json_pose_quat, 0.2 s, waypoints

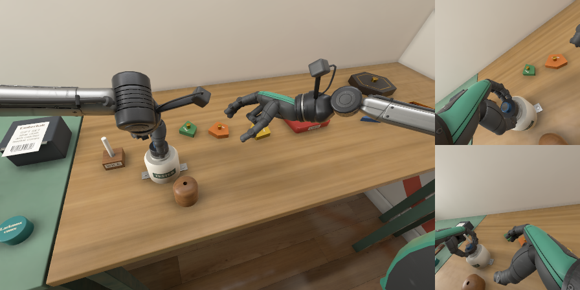R 475 -191 972, -2 82 -57, 100 1 -1, 78, tips 15 0 124, 24 93 126, 7 93 125, -10 40 66, -22 39 59. L 495 -3 925, -1 -3 -100, -100 -8 1, 37, tips 14 -21 124, 24 -72 125, 6 -74 125, -10 -42 56, -22 -42 51. Base. Head -17 39. Camera 141 -25 1284, 65 -23 -73, -29 -96 4
{"right": {"position": [0.475, -0.191, 0.972], "rotation": [0.331, -0.625, -0.630, -0.321], "gripper": 0.078, "thumb": [0.015, 0.000, 0.124], "index": [0.024, 0.093, 0.126], "middle": [0.007, 0.093, 0.125], "ring": [-0.010, 0.040, 0.066], "little": [-0.022, 0.039, 0.059]}, "left": {"position": [0.495, -0.003, 0.925], "rotation": [0.015, 0.735, -0.678, 0.007], "gripper": 0.037, "thumb": [0.014, -0.021, 0.124], "index": [0.024, -0.072, 0.125], "middle": [0.006, -0.074, 0.125], "ring": [-0.010, -0.042, 0.056], "little": [-0.022, -0.042, 0.051]}, "base": [0.000, 0.000, 0.000], "head": [-0.298, 0.681]}

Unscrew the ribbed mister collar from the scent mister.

{"right": {"thumb": [0.015, 0.001, 0.124], "index": [0.024, 0.092, 0.125], "middle": [0.006, 0.093, 0.126]}, "left": {"position": [0.496, -0.001, 0.925], "rotation": [0.012, 0.888, -0.460, 0.000], "gripper": 0.022, "thumb": [0.015, -0.034, 0.121], "index": [0.023, -0.066, 0.124], "middle": [0.006, -0.067, 0.123], "ring": [-0.010, -0.042, 0.057], "little": [-0.021, -0.042, 0.051]}}
